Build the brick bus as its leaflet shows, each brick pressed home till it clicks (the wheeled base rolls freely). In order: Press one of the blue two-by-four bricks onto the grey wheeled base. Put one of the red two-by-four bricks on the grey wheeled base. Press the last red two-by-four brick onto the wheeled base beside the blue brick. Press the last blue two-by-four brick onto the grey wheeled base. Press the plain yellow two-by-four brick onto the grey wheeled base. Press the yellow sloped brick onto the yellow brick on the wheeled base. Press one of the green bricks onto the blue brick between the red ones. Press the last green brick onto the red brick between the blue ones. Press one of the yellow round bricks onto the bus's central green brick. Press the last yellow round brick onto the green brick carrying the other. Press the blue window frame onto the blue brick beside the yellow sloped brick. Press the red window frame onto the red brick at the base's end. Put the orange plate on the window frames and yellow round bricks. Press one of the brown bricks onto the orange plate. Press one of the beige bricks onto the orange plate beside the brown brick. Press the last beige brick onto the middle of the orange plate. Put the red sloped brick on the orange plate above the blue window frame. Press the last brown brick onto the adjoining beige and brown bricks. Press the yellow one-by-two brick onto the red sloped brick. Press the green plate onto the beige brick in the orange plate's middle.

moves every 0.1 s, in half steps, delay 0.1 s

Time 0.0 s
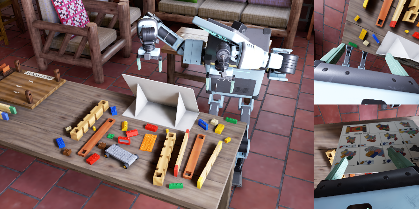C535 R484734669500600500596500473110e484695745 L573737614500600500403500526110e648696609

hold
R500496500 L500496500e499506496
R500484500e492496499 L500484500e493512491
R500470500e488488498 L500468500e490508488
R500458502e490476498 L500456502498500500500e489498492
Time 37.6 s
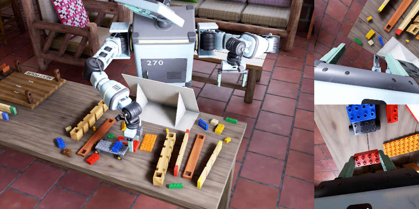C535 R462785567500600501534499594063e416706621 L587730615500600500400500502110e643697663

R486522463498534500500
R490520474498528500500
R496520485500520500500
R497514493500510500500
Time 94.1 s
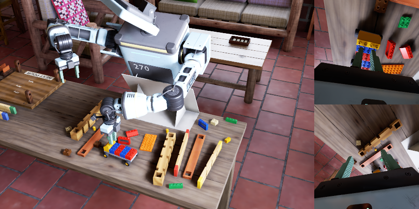C535 R379730640500600500580500560075e351687710 L438784574501600500545500589027e513722580

L575498442500486500500
L584502435500486500500
L589504432502484500500e578496481
L591504430500484500500e578494485
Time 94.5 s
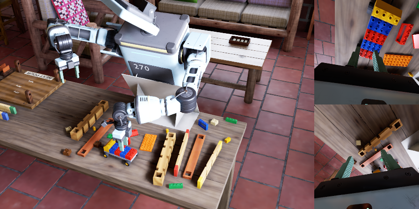C535 R379730640500600500580500560075e351686710 L454784561501600500536500593034e527721575

L591504432500484500500e575494488
L589506432500484500500
L589504432500484500500
L589502432500482500500
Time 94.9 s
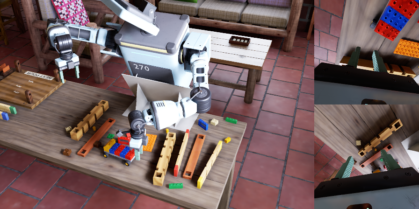C535 R379730640500600500580500560075e351687710 L474784546501600500524500597034e543720572

L589506432500482500500
L589506432500484500500e548494502
L589508432500484500500e542494503
L587516432498484500500e532500503
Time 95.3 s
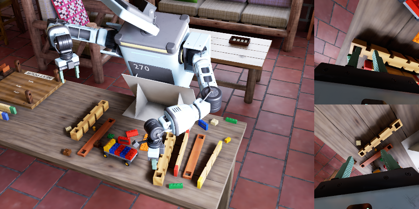C535 R379730640500600500580500560075e351687710 L493785532500600501512499599034e555720572

L584526435498484500500
L575532444500486500500
L559534453500488500500
L540530468500490500500
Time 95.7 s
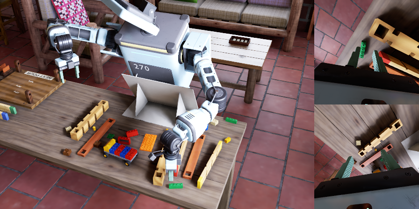C535 R379730640500600500580500560075e351686710 L509791518500600501500499600034e561721573

L523522482498494500500
L512516492
L505512497
hold
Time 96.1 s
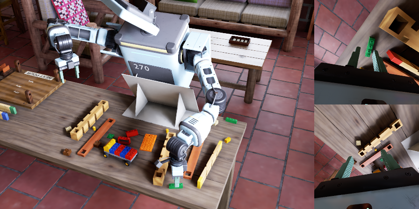C535 R379730640500600500580500560075e351686710 L514795515500600500497500600034e561723574

hold
hold
L499506508
L498516514502498500500
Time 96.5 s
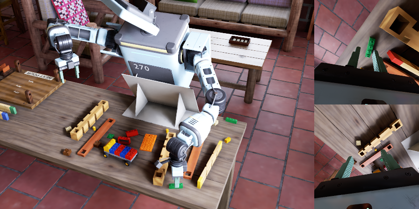C535 R379730640500600500580500560075e351686710 L514795515500600500497500600034e561724574

L500528512
L499534506
L499532504
L500524502
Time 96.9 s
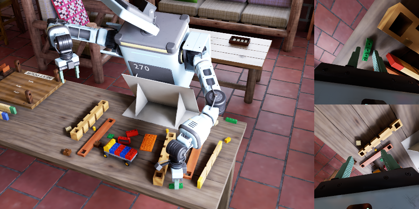C535 R379730640500600500580500560075e351686710 L514801517500600501496499600034e561726574

L500512500
hold
hold
L500500500500500500466
hold
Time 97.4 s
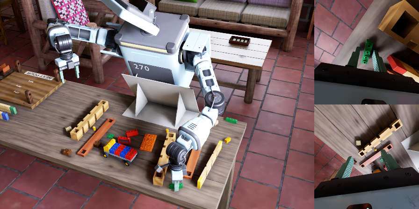C535 R379730640500600500580500560075e351686710 L514804517500600501496499600034e560728575

hold
hold
hold
L500494500
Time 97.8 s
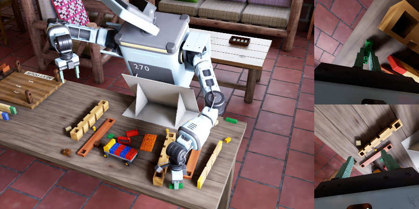C535 R379730640500600500580500560075e351686710 L514804517500600501496499600015e560728575

L498484502500498500500
L494464509500492500500e517478497
L491448519500486500500e525470498
L486436534500476500500e533468499
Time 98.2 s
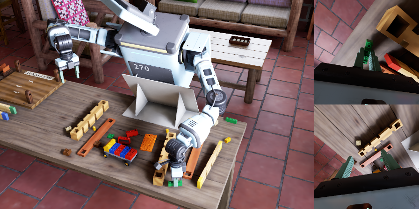C535 R379730640500600500580500560075e351687710 L513798518500600500492500600015e562726574

L475434549500470500500
L464446567502466500500
L453458575502462500500
L441478583502462500500
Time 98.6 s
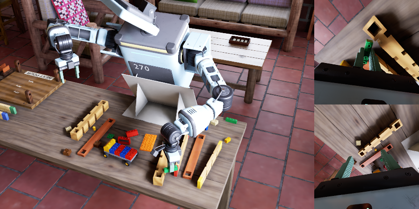C535 R379730640500600500580500560075e351687710 L507786530500600500470500595015e568720575

L433490584502462500500
L425498581502462500500e467504492
L419500573502460500500e451504490
L412500566500460500500e439508492
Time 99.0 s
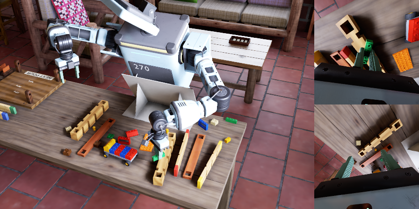C535 R379730640500600500580500560075e351687710 L494784545500600500447500585015e565720574

L409502559500462500500e428512494
L404506551502462500500e417514496
L403512542502462500500e413516499
L409512533500466502500
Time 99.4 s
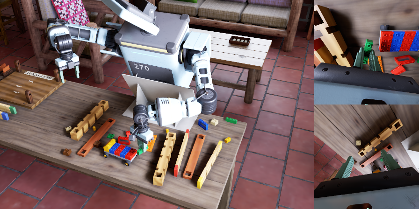C535 R379730640500600500580500560075e351686710 L472785559500600501423500564015e550722572

L423512525500472502500
L444512517500478500500
L466510508500486500500
L483508503
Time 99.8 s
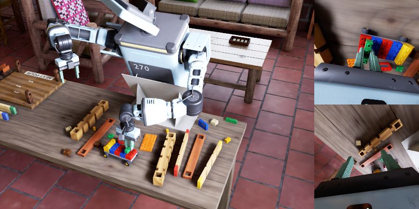C535 R379730640500600500580500560075e351686710 L458787564500600500412500548015e534725574

L496506501
hold
hold
L500500500
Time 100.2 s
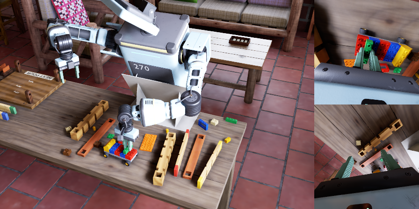C535 R379730640500600500580500560075e351686710 L457788565500600500412500547015e532726575

hold
L498502500
L493504503498498500500
L490506509
L491506507
L496508501
